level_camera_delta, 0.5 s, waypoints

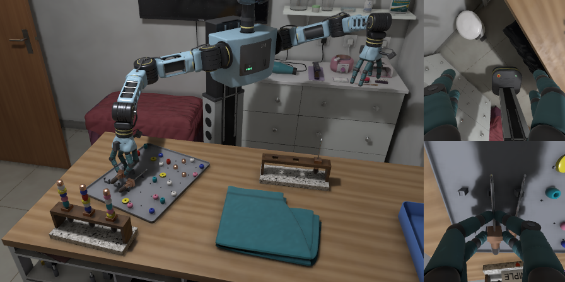R -322 750 1042, -7 99 -14, 89 0 -47, 0, tips 19 -8 130, 19 6 131, -19 18 131, -19 -17 131. L 623 517 1342, 0 100 0, -78 0 -62, 112, tips 19 66 131, 19 -66 131, -19 -66 131, -19 66 131. Base. Camera 1657, 0 52 86, 100 0 0

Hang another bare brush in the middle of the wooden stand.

R623464493481422525501t500510496i500483491m500484494r500516493 L501500501500500500500 B500500500
